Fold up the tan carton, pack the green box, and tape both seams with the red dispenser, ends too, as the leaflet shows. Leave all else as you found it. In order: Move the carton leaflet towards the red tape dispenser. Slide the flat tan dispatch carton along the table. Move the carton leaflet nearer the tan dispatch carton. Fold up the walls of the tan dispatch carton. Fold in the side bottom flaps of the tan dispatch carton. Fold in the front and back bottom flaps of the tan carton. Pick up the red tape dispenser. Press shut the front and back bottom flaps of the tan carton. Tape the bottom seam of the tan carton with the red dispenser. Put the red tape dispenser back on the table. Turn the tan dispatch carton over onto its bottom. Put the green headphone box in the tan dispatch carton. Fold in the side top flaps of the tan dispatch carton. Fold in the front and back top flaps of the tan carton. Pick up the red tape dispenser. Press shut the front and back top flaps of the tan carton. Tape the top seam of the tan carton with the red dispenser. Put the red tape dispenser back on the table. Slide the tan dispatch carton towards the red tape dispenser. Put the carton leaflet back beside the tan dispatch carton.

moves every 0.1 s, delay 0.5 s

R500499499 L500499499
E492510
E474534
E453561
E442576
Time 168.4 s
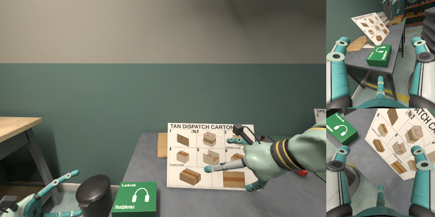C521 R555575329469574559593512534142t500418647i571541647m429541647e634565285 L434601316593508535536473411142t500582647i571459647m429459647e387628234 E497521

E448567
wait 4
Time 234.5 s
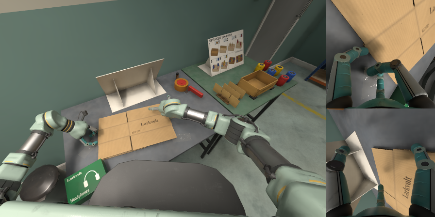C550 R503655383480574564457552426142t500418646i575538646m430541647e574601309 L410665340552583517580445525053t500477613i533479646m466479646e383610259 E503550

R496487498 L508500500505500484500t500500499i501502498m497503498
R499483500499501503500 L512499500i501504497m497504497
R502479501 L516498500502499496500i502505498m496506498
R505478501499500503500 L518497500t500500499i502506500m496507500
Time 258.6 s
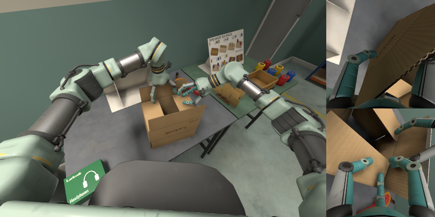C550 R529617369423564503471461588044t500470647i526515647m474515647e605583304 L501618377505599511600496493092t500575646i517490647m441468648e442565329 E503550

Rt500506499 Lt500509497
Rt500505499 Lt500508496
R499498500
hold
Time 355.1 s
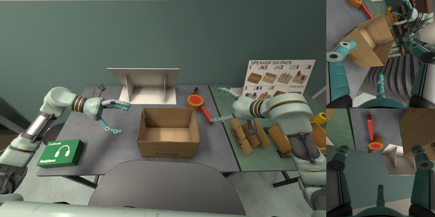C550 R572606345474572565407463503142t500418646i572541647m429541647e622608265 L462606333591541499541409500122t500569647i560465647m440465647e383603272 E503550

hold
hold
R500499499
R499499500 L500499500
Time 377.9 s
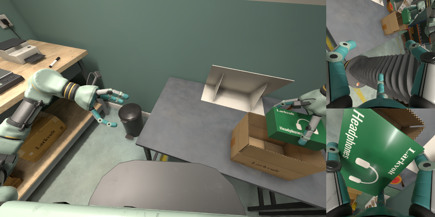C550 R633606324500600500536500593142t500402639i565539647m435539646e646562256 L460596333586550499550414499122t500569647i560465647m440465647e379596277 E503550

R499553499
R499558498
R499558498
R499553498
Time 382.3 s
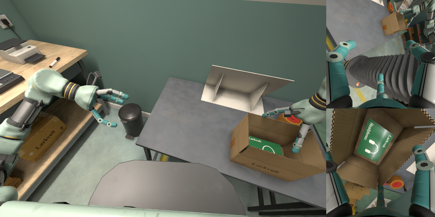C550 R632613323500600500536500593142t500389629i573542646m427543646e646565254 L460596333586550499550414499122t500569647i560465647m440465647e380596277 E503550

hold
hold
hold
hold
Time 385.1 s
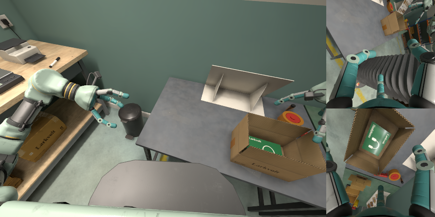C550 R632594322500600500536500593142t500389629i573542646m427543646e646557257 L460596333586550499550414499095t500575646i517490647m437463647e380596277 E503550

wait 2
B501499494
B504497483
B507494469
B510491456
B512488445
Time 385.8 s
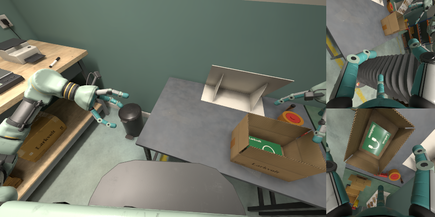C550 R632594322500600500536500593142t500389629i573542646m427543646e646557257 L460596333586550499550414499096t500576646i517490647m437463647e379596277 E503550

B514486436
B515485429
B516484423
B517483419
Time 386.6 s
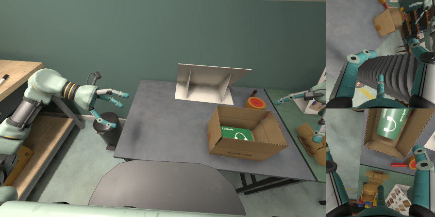C550 R632594322500600500536500593142t500389629i573542646m427543646e644557260 L460596333587550499550413499096t500576646i517490647m437463647e377596273 E503550

B514487436
B512488446
L498499498 B509491457
B507494469
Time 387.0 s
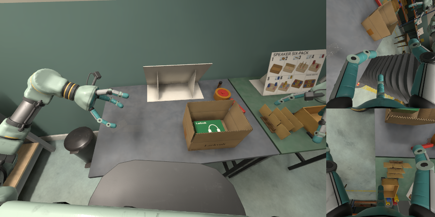C550 R632594322500600500536500593142t500389629i573542646m427543646e644557259 L460596333586550499550414499096t500576646i517490647m437463647e377596272 E503550

B504497482
hold
hold
hold
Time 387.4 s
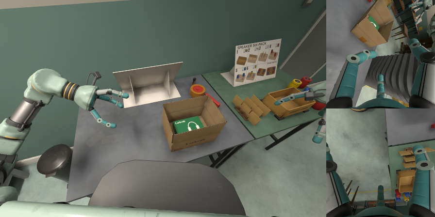C550 R631594322500600500536500593142t500389629i573542646m427543646e645557258 L460596333586550499550414499096t500576646i517490647m437463647e378596274 E503550

hold
hold
R483504513504495506500t500516511i495497501m505497501 L518501507503500504500
R466507526507489512500t500539518i488493501m512493501 L534502515505501508500
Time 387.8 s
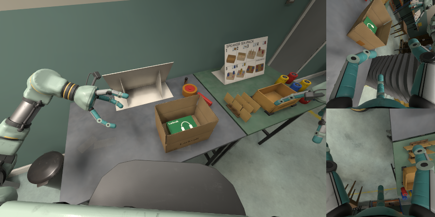C550 R631594322500600500536500593142t500389629i573542646m427543646e646557256 L460596333586550499550414499096t500576646i517490647m437463647e379595277 E503550

R452511537510485517500t500538515 L548503521507501510500
R450512540511484518500t500526507i491495499m510494499 L550503523507501511500
R449512541511484518500t500511501i492495499m509494499e483532530 L551504522508500511500
R449512540511484518500i491495500m510494500e479536532 L551503521508500511500
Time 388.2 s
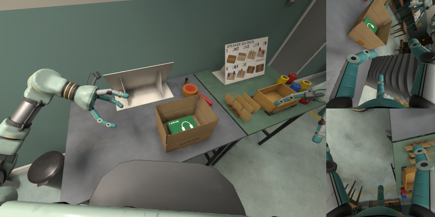C550 R632594322500600500536500593142t500389629i573542646m427542646e646557257 L460596333586550499550414499096t500576646i517490647m437463647e379596277 E503550

R449511539511484518500t500503500i490494500m511494500e475537534 L550503521508500511500
R449512539511484518500t500503500i490494500m511494500e472537533 L550503521508501511500
R449512539512485518500t500506500i490495500m511494500e468537535 L550503522508501511500
R449512540512485518500t500509500i490494500m511494500e463536536 L550504522508501511500
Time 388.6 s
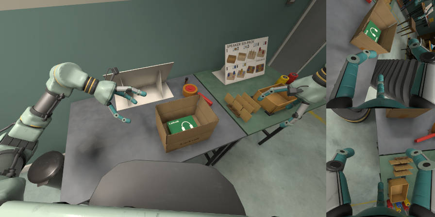C550 R615598335480598509520495598123t500429646i560534647m441534647e643563264 L476598341580560502560420492096t500576646i517490647m437463647e388595289 E503550

R449512540511485518500t500511500i490494500m510494500e458534538 L550504522508500511500
R449512540511484518500t500511500i490494500m510494500 L550503521508500511500
R448513540511484518500t500510500i489494500m510494500 L550503521508500511500
R451512538511485517500t500510500i489494500m510494500 L546506521508501511500e552484523
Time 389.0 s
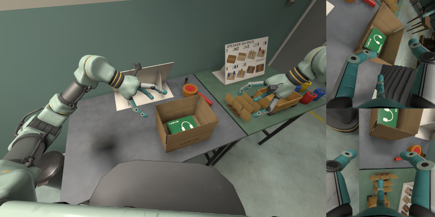C550 R597603350457589515503485599101t500434647i548528647m453527646e635575275 L493600349571570507570430485096t500576646i517490647m437463647e401593304 E503550

R465507526508490512500t500511500i491495500m504497500 L530520521
R481503512t500512500i495497500m504497500 L511535520
Rt500512500i497498500 L499538523501499501500
Rt500512500 L497528527
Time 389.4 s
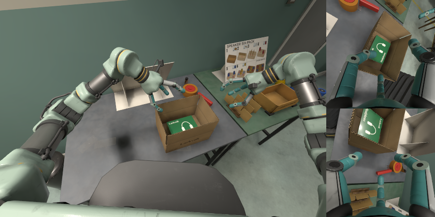C550 R579607364435575515489472595075t500447647i537521647m465520646e622587287 L511602357561578513579442478096t500576646i517490647m437463647e418587316 E503550

R499497498t500505499i491495497m509495498 L500514534
Rt500502500i499500500m501500500 L500503536
Rt500505499i494497498m506497498 L494486521
Rt500502500i504502501m497502501 L484470502
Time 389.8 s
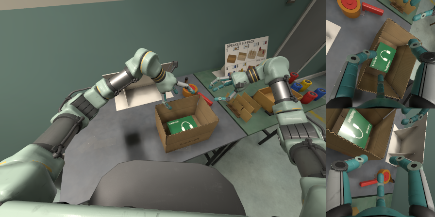C551 R568610372424564513483462591053t500460647i528516647m472516646e609591296 L520610365554582517583450475096t500576646i517490647m437463647e431585321 E503550

L474464485m501500500e475489499
Rt500499501i504502501m496502501 L468468477m502500501
L463481472m501500500
L460491470
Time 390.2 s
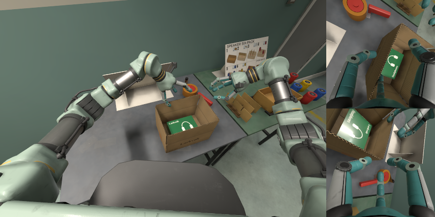C550 R568610372424564513483462591041t500468646i523513646m477513646e609591297 L520616377554582517583450475096t500576646i517490647m437463646e436586322 E503550

L458497469
L459498471m499500500
L471499479
L485498488
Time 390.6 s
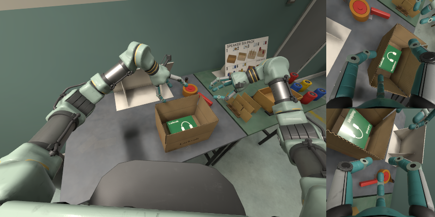C550 R568610372424564513483462591044t500470646i526515646m475515646e609592296 L512605373554582518583451475096t500576646i517490647m437463647e429582322 E503550

hold
L500499499
hold
hold
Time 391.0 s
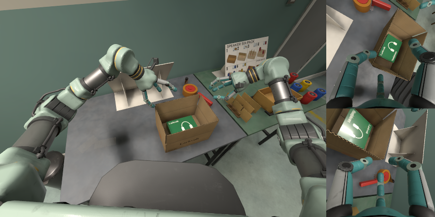C550 R568610372424564513483462591044t500470647i526515646m474515646e609591296 L498604363554582518583451475096t500576646i517490647m437463647e414583316 E503550

hold
hold
R500498498
R500498498
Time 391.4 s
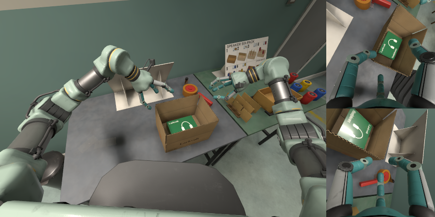C550 R568610372424564513483462591044t500470647i526515646m474515646e609591297 L496604361554582518583451475096t500576646i517490647m437463647e410583315 E503550

hold
R499498498
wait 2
R496515500 L500516502
R493532501 L502532504e507522494
R488542499 L508543506
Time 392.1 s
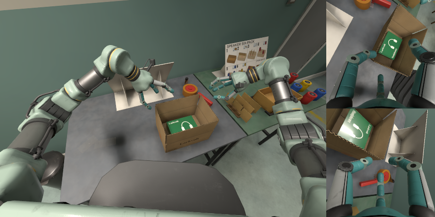C550 R568610372424564513483462591044t500470647i526515646m474515646e609591296 L496604361554582518583451475096t500576646i517490647m437463647e410583315 E503550

R484538496 L516538507500501501500
R473523490 L528526508500500503500
R464512485 L538515510499500505500
R462511478e488525486 L542512509498500508500
R466517473t500499500 L541516509497500511500m502502501
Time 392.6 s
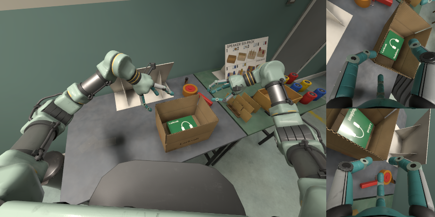C550 R567616373424564513483462591044t500470647i526515646m474515646e608593296 L497611362554582518583451475096t500576646i517490647m437463647e411585314 E503550

R475524471 L537523507496500514500m506507502
R484528472t500495501 L532528506495499517500m508512503
R493529476t500494502 L527531504494499519500m510516503
R500527480t500492502 L522530503495499520500m510519503
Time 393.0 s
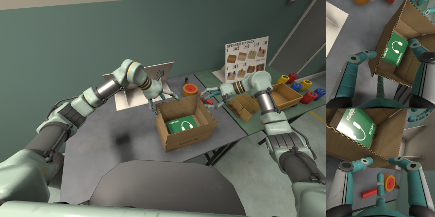C550 R558625369425565513483462591043t500471646i526515646m474515646e605601293 L506620366551584516585454475098t500576646i517490647m435461646e419590315 E503550

R504520487t500491503 L517528501499499521500m510516503e553482506
R504511493t500491503 L512524500504498521500m507509502e546483503
R504504498t500491503 L508522498508498521500m502497501e543483502
R504502499t500492502 L506520498509498519500m497486499e540486499
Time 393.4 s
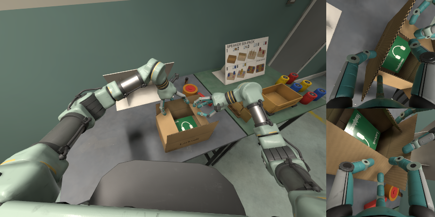C550 R550633361425564513483461591041t500475645i526515646m474515646e603611286 L518629369535593511592468477098t500576646i517490647m436461646e438585322 E503550

L503514498507499514500m492481497
L500506499504499507500m491481495
Rt500502499 Lt500504500m490482494
Rt500505499 L497501499t500506499m490489494
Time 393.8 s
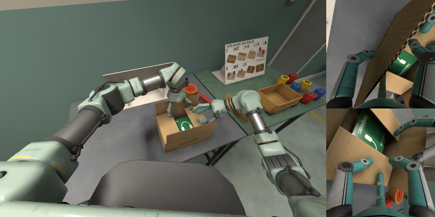C550 R550639357424564513483461591043t500471646i526515646m474515646e602615280 L523638369510599509597492479089t500576646i517490647m442476648e456578326 E503550

Lt500506499m493499497
Lt500507498m499513501
R500498499 Lt500506498m502514503
R501498499 Lt500504498
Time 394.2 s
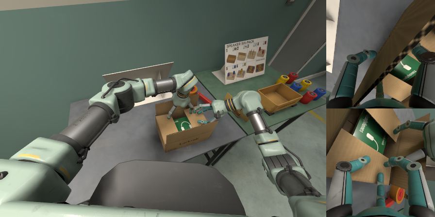C550 R551639357424564513483462591048t500464648i526515646m474515646e602615280 L524642369494599516598509480098t500576646i517490647m437457646e466574326 E503550

R501498500
hold
hold
hold
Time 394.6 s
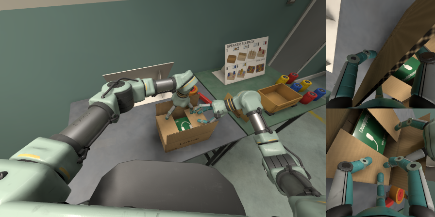C550 R551639357424564513483462591045t500469647i526515646m474515646e603615280 L524643369494598516598509480107t500582646i517490647m429455642e466574325 E503550

R516493501
R533487503
R548482506
R549481505e517478508
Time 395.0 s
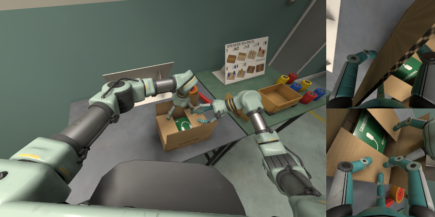C550 R552639357424564513483462591045t500469647i526515646m474515646e603614281 L524643369494599516598509480106t500584644i517490647m430460643e466574326 E503550

R544483498
R536484487
R527487472
R521488459
R517490451
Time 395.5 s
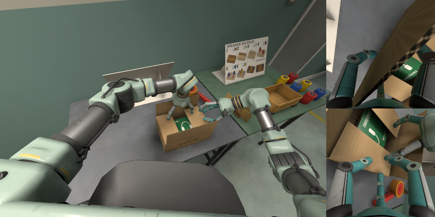C550 R561636359424564513483462591045t500469647i526515646m474515646e608610281 L524643369494599516598509480106t500584644i517490647m430461644e466574326 E503550

R515490449e526499456
R512490450e523498457
R506490453e519497459
R492490458e514498465
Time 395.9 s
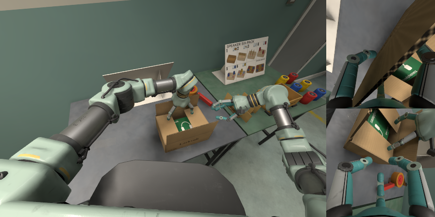C550 R575631356424564513483462591045t500469647i526515646m474515646e615606278 L524643369494599516598509480106t500584644i517490647m430461644e466574325 E503550

R475490464500500501500e506503473
R461491471500502502500e497511479
R454493477501504504500e489518483
R450495482502506507500e482525484
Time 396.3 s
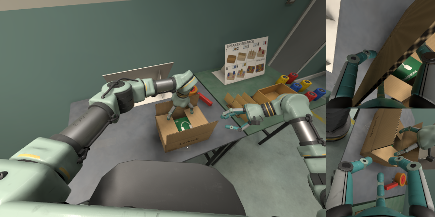C550 R580628339425564514483461591045t500469647i526515646m474515646e625605262 L524643370494598516598509480106t500584644i517490647m430461644e466574326 E503550

R448497485502507509500e476530485
R448499487502509510500e471533485
R448499488502509509500e466535485
R448499488503510509500
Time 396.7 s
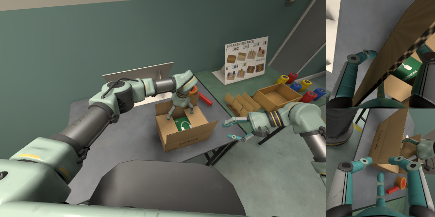C550 R575625326425564514484461591045t500469647i526515646m474515646e628606250 L524643370494598516598509480106t500584644i517490647m430461644e466574326 E503550

R450498490503509509500
R461497503
R474495518501503503500e477514521
R485495530
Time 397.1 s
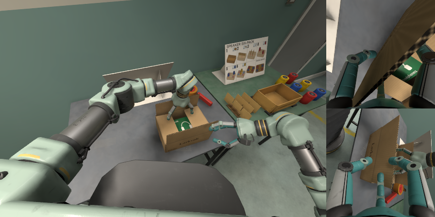C550 R557624321421557522495459591045t500469647i526515646m474515646e621615244 L524643370494599516598509480106t500584644i517490647m430461644e466574326 E503550

R489499533
R492507530m500504501
R495516525
R497520517502497498500m498507502e485506510
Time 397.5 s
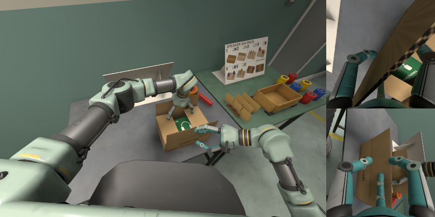C550 R541624318418548532509456589045t500469647i526515646m474515646e609626240 L524643370494598516598509480106t500584644i517490647m431462644e466574326 E503550

R498521509505494495500m496508502 Lt500488503
R499518502508490491500 Lt500482504i498502499
R500515498510487489500m490504503 Lt500477505i496502499m500504500
R500512495511485487500m490504503 Lt500480504i495503498m500507500
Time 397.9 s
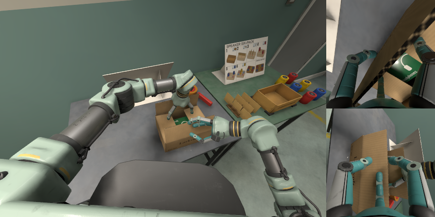C550 R536623329418547533511456589042t500469647i526515646m476510645e604628250 L524643370494598516598509480106t500584644i517490647m431461644e466574326 E503550

R499511494511484486500m489503503 Lt500491503i494504498
R498511492511484486500m488502503 Lt500503501i493504498m500507501
R497511492511484485500m487501503e502496511
R497511492511483485500m487499502e500497510
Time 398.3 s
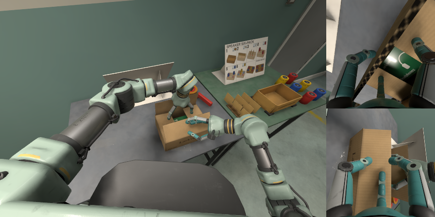C550 R536630333419549531504451587041t500469647i526515646m481517645e601629253 L524643370494598517598509480101t500578646i518490647m432462644e467574326 E503550

R497512493511484486500m488497502e499498510
R498518494508488490500m489495502e495502504
R498523496504492494500m491494502e492506498 L500498497499500499500
R498521497m491493502 L499484501495500498500
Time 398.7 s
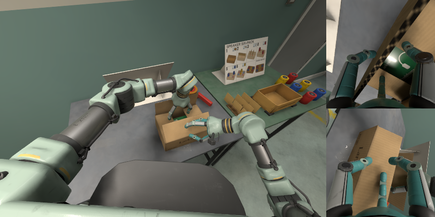C550 R536633331422558525481441578044t500469647i526515646m479521646e602627256 L524643370494598517598509480089t500563650i517490647m431467644e466574326 E503550

Rm491491501 L498468505491500496500
Rm493489501 L497454508488500495500
Rm494487500 L497452506487500495500t500511496i503498500m501501500
Rm495486500 L501465492491500497500t500509497i506496501
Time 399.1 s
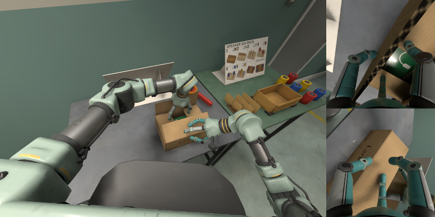C550 R536637329428566521459435564047t500469647i526515646m474523647e603627258 L524643370494598517598509480091t500566650i516491647m431469645e466574326 E503550

Rm496485500 L507483477i505497501m500501500
Rm496483500 L509499467t500501499
Rm497482499 L509506466499500500500i499501500
Rm497481498 L508512469497500499500i494504498
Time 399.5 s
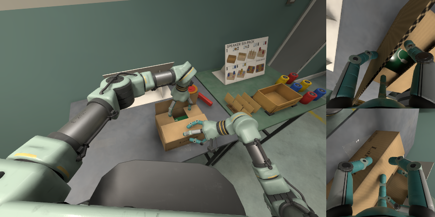C550 R535641329428567520456435561049t500469647i526515646m472524647e601628256 L523635371497600508598504479088t500568649i513493646m432470645e467568327 E503550

Rm496483498 L508519473495500499500i488507496
L506525479494500498500e504524495
L504529485494500498500
Rt500501499 L501531491494500498500
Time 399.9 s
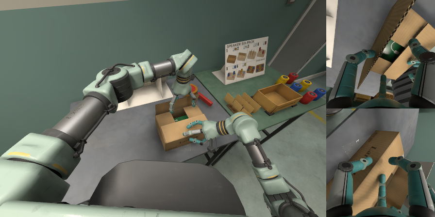C550 R535641329428567520455435561048t500469647i526515646m471522648e601628256 L525626366500600501598500479100t500576646i520488648m432471645e466563328 E503550

R502501498t500502499m495488499 L499527495495500499500
R506489497 L496507497
R512475496 L492483496
R516463496t500501500m496491499e526478513 L489464496
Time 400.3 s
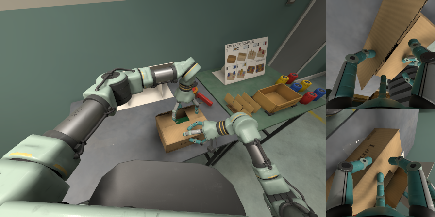C550 R535641329429567519455435561045t500469647i526515646m474514646e601628257 L528631358501600498598499479098t500576646i518490646m432472645e465568328 E503550

R516457496m495494500e527475515 L487457495t500501501
R515455496m502506501e526474516 L487455495t500502501
R515455496t500499500m503510501e527472516 L488454496t500501500m500503500
R515456496e526471515 L489454496t500499500
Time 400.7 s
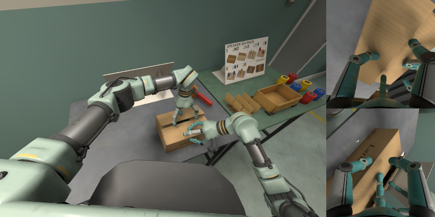C550 R536640328428567519455435561044t500469646i526515646m473511646e602628257 L528639356502600492598496480092t500576646i511495643m432472645e466573326 E503550

R514458497500500500500m503508500e524471514 L490456496t500498500
R510470497e516479510 L492469497
Lt500499500
hold
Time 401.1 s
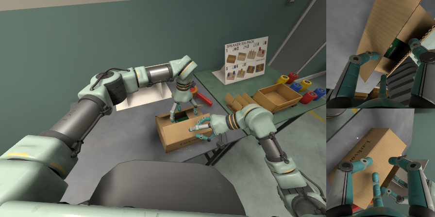C550 R541627327429568519455436562045t500470646i526515646m469503646e611620261 L525626355502600492598496479093t500578647i511494644m432472645e460566328 E503550

hold
hold
hold
hold
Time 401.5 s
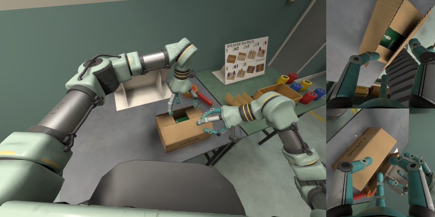C550 R546613327429568519455436562044t500470646i526515646m473514646e619610265 L522611354503600492598496480092t500576647i510494644m431474645e455556330 E503550

R498499499
hold
hold
R498499499
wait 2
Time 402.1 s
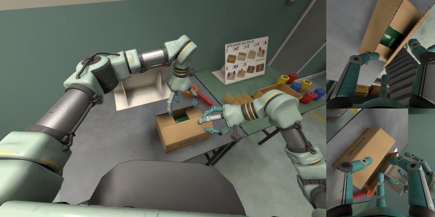C550 R546612326429568519455436562044t500469646i526515646m474515646e620609265 L521610354502600492598496480091t500576647i510494644m431474645e455556330 E503550

R499491499t500491500i508505500m492505500 L489497492501495488500t500487500i537478504m513497502
R499482499t500483500i515509500m485509500 L478496485503489476500t500488500i545474503m512496502
R499475499t500476500i522513500m479512500 L468495480503484467500i540477501m511495501e413560485
R497473499t500474500i524514500m476514500 L465494479504483465500e415568472
R498474499t500479500i520511500m480511500 L467494479503483465500
R500474498 L469495479504483465500m501499500
R501474498 L470496478503483465500
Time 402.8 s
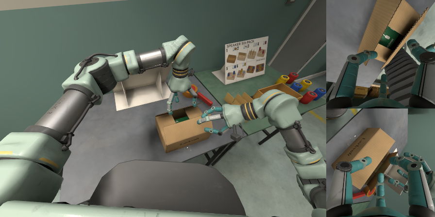C550 R546611326429568519455436562052t500465646i529517647m471517647e619609265 L520610353509599492598490482095t500569647i524486648m437473646e453557330 E503550

R501474499e504484514 L470496478503483465500
R500474499e502485515 L470496478503483465500
R499476499 L472497480503484467500
R499483499 L480498486503489477500
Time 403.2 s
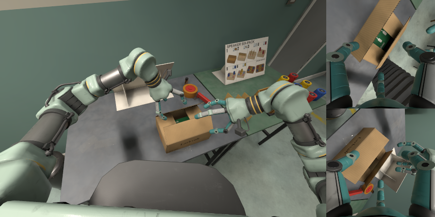C550 R546603326429568519455436562111t500436647i555532647m445532647e623603269 L511608346549587503587451500110t500564647i554469647m444469646e424578322 E503550

hold
L498499498
R501499500 L501500500500500499500
hold
